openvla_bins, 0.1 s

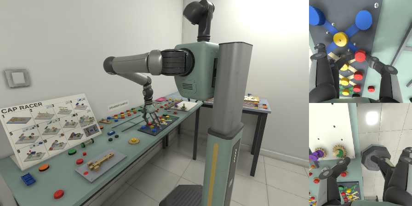R 369 -26 1376, 0 96 27, 83 15 -53, 51, tips 0 -35 145, 23 100 131, 0 33 147, -23 102 129. L -36 149 1079, 5 97 25, -84 -10 54, 22, tips 0 20 143, 23 -89 140, 0 -20 144, -23 -78 145. Base. Camera 460, -1 -96 -27

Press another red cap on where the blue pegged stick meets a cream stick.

128 128 128 128 128 128 104 128 128 128 128 128 128 128 128 128 128 128 128 128 126 127 128 128 128 14 128 128 128 128 128 128 128 128 127 128 128 128 128 128 128
